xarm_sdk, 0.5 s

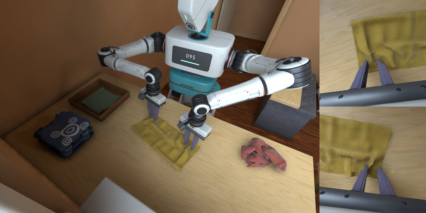R 374 -94 14, 5 -1 -100, -28 -96 -1, 29. L 446 146 14, 3 -1 -100, -27 -96 0, 28. Base. Camera 881 220 690, -62 -33 -71, -47 88 0
right.set_servo_cartesian([374.4, -94.2, 14.3, -179.7, -2.9, -16.2])
right.set_gripper_position(192)
left.set_servo_cartesian([446.4, 145.8, 14.2, 179.7, -2.1, -15.9])
left.set_gripper_position(189)
base.move(0.0, 0.0, 0.0)

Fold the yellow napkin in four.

right.set_servo_cartesian([371.3, -103.9, 13.4, -180.2, -2.7, -16.2])
right.set_gripper_position(225)
left.set_servo_cartesian([449.6, 157.0, 12.2, 179.8, -2.0, -16.0])
left.set_gripper_position(229)
